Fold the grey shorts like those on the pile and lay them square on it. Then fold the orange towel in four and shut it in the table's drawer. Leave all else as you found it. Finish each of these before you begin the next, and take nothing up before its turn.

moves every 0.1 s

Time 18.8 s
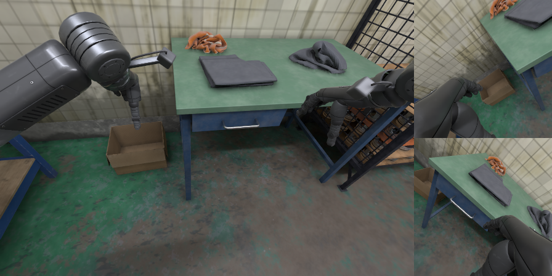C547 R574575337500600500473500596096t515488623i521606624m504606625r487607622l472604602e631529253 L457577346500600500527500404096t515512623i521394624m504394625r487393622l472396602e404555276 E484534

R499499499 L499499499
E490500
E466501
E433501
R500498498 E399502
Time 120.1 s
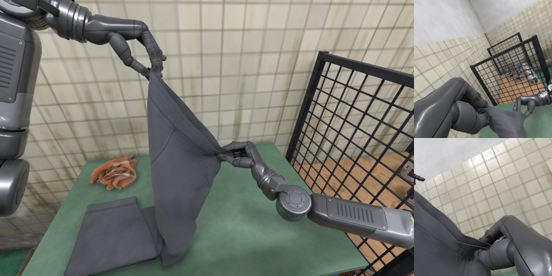C535 R511584355412522541524446580000t516538625i522550626m506548625r488547622l472549609e618582284 L471525351547588505423544454000t514463624i522451625m504452626r488453622l472412610e409556299 E491534

R515490504507495491500 L501500500501491503500
R514490504507495491500 L502500500501491503500
R514488504507495491500 L502499499501491502500
R514489504506495490500 L502500499501491502500
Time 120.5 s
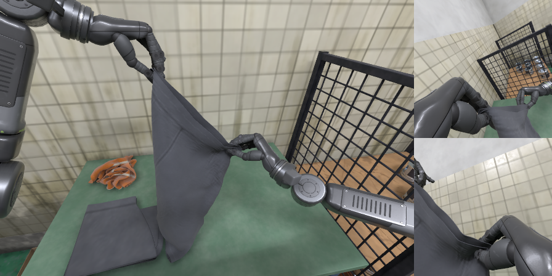C535 R517580357412530537509435575000t516538625i522550626m506549626r488547622l472549609e622577280 L472526352543590513428542444000t514463624i522451625m504452626r488453622l472412610e407556298 E491534

R514488504506496489500 L501500500501491502500
R513488504505496489500 L501500500501491502500
R512488504505496489500 L501500500501491502500
R512488504504496489500 L502499500501491502500
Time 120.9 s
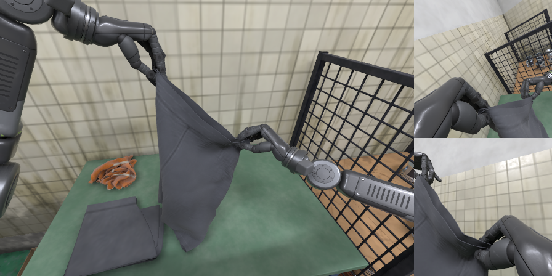C535 R523576359416541534494430571000t516538625i522550626m506549626r488547622l472549609e625572277 L473527353538591519435541436000t514463624i522451625m504452626r488453622l472412610e406556297 E491534

R512488503504497489500 L502499500501491502500
R512487503504497488500 L502500500501491502500
R511487503504498488500 L502500499501491503500
R510487503503498489500t505540478 L502500500501491503500
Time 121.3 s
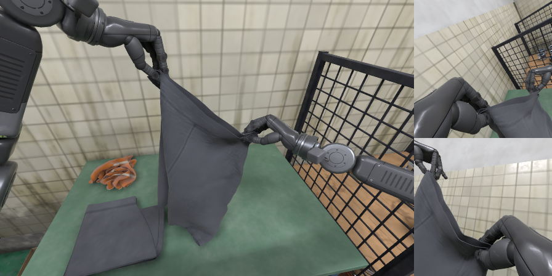C535 R528572361422553534480428567000t515538625i522550626m506549626r488547622l472549609e626567275 L474527353532592525442539428000t514463624i522451625m504452626r488453622l472412610e405554297 E491534

R510487503503499489500 L502500500501491502500
R510488503502499489500 L502500500501491502500
R510487502502500488500 L502500500501491502500
R510488502501501489500 L502500500501491502500
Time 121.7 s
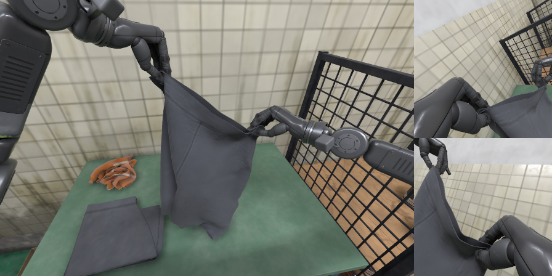C535 R533568363431564535468430564000t515538625i522550626m506549626r488547622l472549609e627561275 L475528355526592530451539422000t514463624i522451625m504452626r488453622l472412610e406553297 E491534

R510486503502501489500 L503501500501491503500
R509487503501501489500 L503501501501491503500
R509486502501502489500e500490501 L503501501501491502500
R509486502501503490500 L503501501501491502500
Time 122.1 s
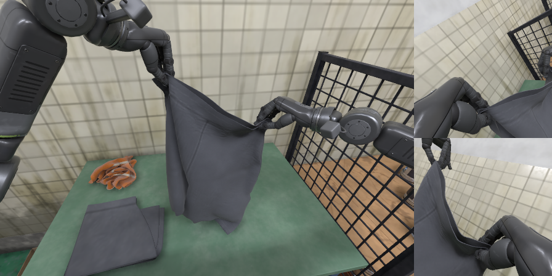C535 R538564365442573537459435564000t516539625i522550626m506549626r488547622l472549609e627558275 L476530356518592534460538417000t514463624i522451625m504452626r488453622l472412610e407551298 E491534

R509486503501503490500 L503501501501491502500
R508487503500504491500 L503502501501491502500
R508486503500504491500 L503501501501491502500
R508486502500505491500 L503501501501491503500
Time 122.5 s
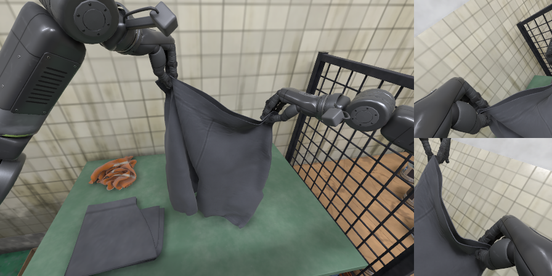C535 R543560367454579540455441567000t516539625i522550626m506549626r488547622l472549609e627555275 L478531357511592537470538413000t514463624i522451625m504452626r488453622l472412610e409549299 E491534

R508486502500505491500 L504502501501491503500
R508486502500506492500 L504502501501491502500
R508486503500506493500 L504502501501491502500
R507486503500507494500 L504502501501491502500
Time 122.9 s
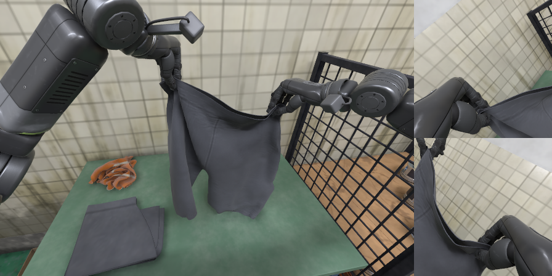C535 R546556368465583542455445570000t516539625i522551626m506549626r488547622l472549609e626553277 L479532358504592538478538410000t514463624i522451625m504452626r488453622l472412610e413547300 E491534

R507485503499507494500 L504501502501491502500
R508486503499508494500 L504501502501491502500e511491502
R508485503499508495500e496491506 L504502502501491503500e510489501
R507486502499509496500 L504503501501491503500e508488500
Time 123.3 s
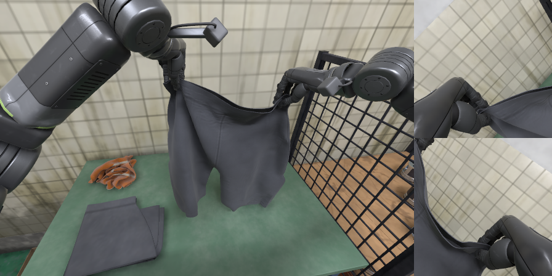C535 R551549370477587544459450576000t516539625i522551626m506549626r488547622l472549609e624550280 L481533360494592540490539408000t514463624i522451625m504452626r488453622l472412610e417542301 E491534

R506484502499509496500 L505501501501491502500e509486500
R506486503499509497500 L505502502501491502500e510486500
R507485503498510498500 L505503503501491502500e513488501
R507485503498511498500 L505503502501491502500e514488501
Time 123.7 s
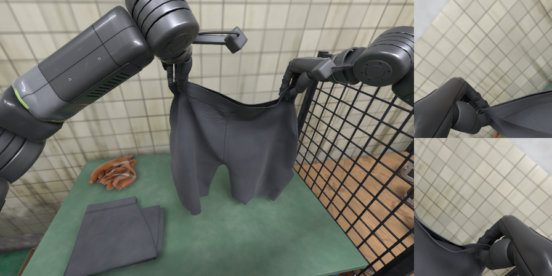C535 R554544372486588545469453583000t516539625i522551626m506549626r488547622l472549609e622546283 L484535362487591539501540408000t514463624i522451625m504452626r488453622l472412610e421537301 E491534

R506485503498511499500 L505503502501491502500e513488500
R506485503498511500500 L505502502502491502500e514488500
R506485503497511501500 L505503502501491503500e516489500
R506485502496511502500 L505502502501491502500e517489500
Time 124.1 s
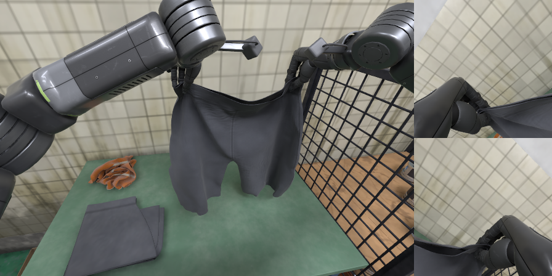C535 R557538374492590543482456588000t516539625i522551626m506549626r488547622l472549609e619543286 L486536363478590539511541410000t514463624i522451625m504452626r488453622l472412610e427532301 E491534

R504490501498507501500 L502501501e511493500
L500499499501498501500
R498498499500501500500
L498498498500500500500
